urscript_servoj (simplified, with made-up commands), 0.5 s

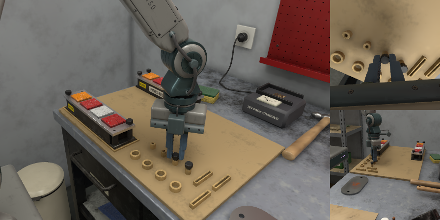R joints -35 25 -38 125 24 38 -59, 458 12 46, 0 -1 -100, 62 -79 1, 16. Torso joints 541. Base. Camera 109 -321 415, 60 65 -48, 75 -66 5
servoj([-0.6047, 0.4303, -0.6695, 2.1793, 0.4222, 0.6588, -1.0266])
rq_move(218)
set_torso([0.541])
set_base([0.000, 0.000, 0.0000])

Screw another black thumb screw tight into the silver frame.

servoj([-0.6715, 0.2871, -0.6925, 2.1463, 0.2483, 0.7838, -1.0676])
rq_move(241)
set_base([0.000, 0.000, -0.0001])
